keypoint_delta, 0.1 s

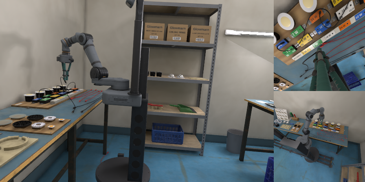R -591 188 1602, -1 100 -3, -7 3 100, 10. Base. Camera 1124, 1 16 99, 100 -6 0

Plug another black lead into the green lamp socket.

R481509493458494494466497474 B500500500
